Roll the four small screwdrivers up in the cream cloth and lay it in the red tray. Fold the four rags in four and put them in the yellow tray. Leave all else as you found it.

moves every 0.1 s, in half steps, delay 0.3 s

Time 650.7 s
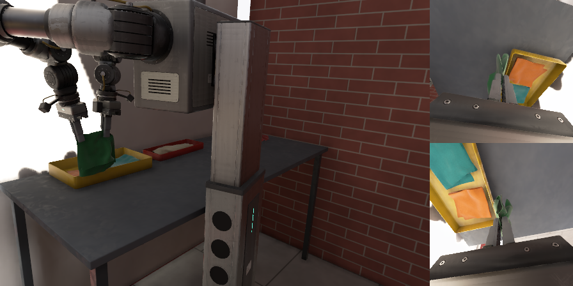C514 R402563511494600493577500436006e415473573 L388563494513598516423500564005e355477430

hold
hold
hold
hold
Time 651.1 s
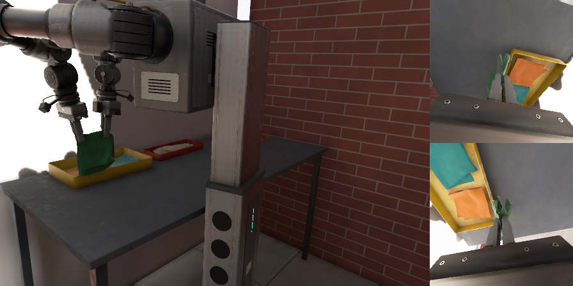C514 R402563511494600493577500436006e415473573 L388563494513598516423500564005e355477430

hold
hold
hold
hold
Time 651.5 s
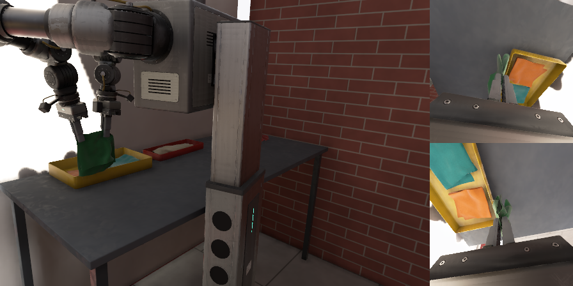C514 R402563511494600493577500436006e415473573 L388563494513598516423500564005e355477430

hold
hold
hold
hold
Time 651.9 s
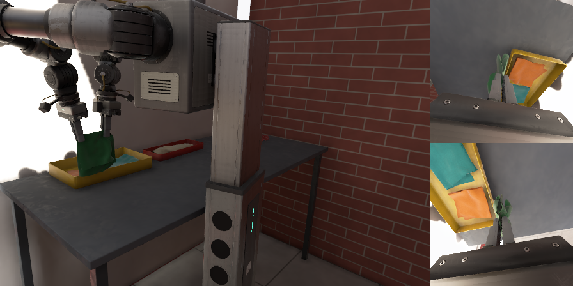C514 R402563511494600493577500436006e415473573 L388563494513598516423500564005e355477430

hold
hold
hold
hold
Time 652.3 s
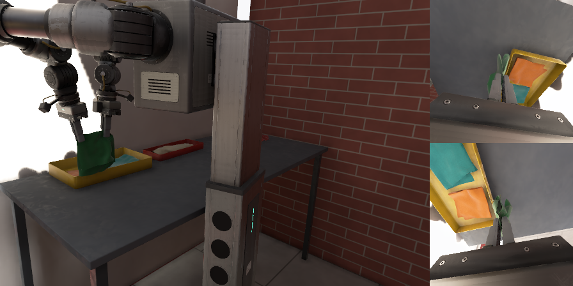C514 R402563511494600493577500436006e415473573 L388563494513598516423500564005e355477430

hold
hold
R503510503 L503510503
R505518504 L506518505
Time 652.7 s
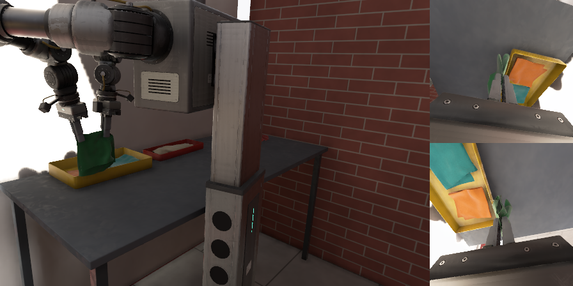C514 R402563511494600493577500436006e415473573 L388563494513598516423500564005e355477430

R508530509 L508530509
R509536511 L508536512
R510540513 L510540513
R507540514497500500500 L507540517
R498536517 L500536518498502499500
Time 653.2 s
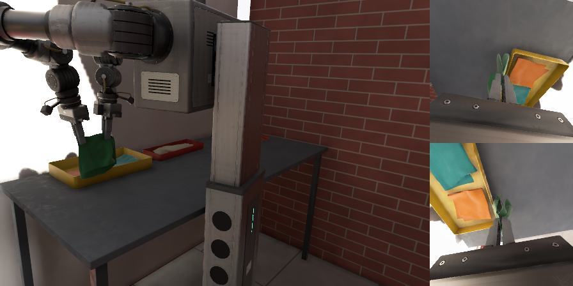C514 R403566512494600493577500436006e415475573 L389566495513598516423500564005e354479432

R490532523497500497500 L490532523
R482526527497500495500 L482524527498500496500
R478522529495500496500 L477520527497500495500
R475518529495500496500 L475518529497500495500
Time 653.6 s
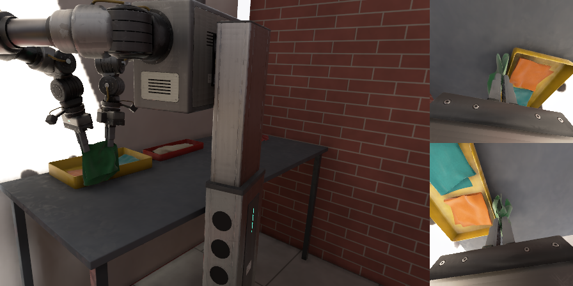C514 R404573515494599491577499436006e415481577 L390573498514598515423501564005e355485436

R475516526495500496500 L475518529495500496500
R475518526497500495500 L475518526495500496500
R475520526495500493500 L475518523495500493500
R473522525495500493500 L473522522495500493500
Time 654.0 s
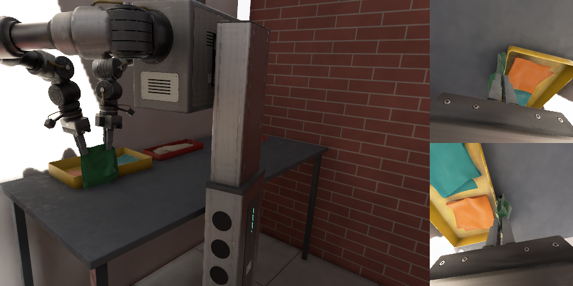C514 R400578521497599488577495436006e418486583 L385578504517598513424505564005e356489442

R473522522494500495500e503504508 L472522523495500493500
R475522520494500495500e500506503 L475522523494500495500
R473522522495500493500 L476522522494498495500
R476524522495500493500 L475524520494500495500
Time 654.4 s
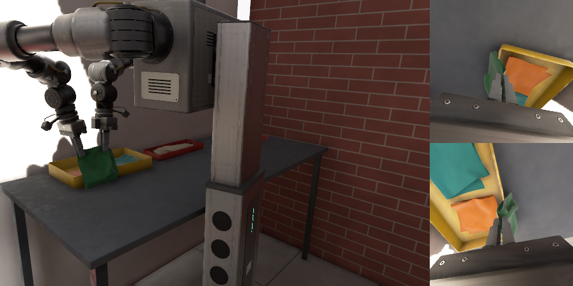C514 R395581526501599486576490436006e419488586 L381581509521597510424510564005e357490446

R475524520494500495500 L473524522497500495500
R475526520494502495500 L475526520497500495500
R475526520497502495500 L476528519495500496500
R475526520497500495500 L475528520495500496500
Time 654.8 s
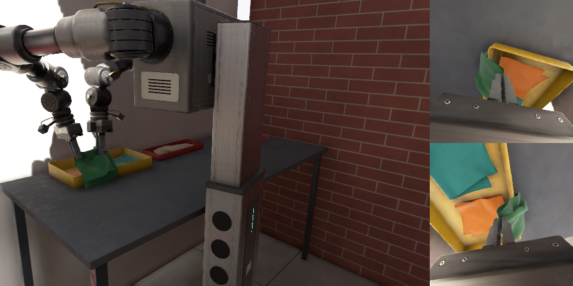C514 R390585530506598482576484437006e419490586 L375585513525597506424516563005e358492454

R475526520495500496500 L476526522495500496500
R476528522495500496500 L475526520495500496500
R476528522497500497500 L475528520497500497500
R475526520 L475528520497500497500
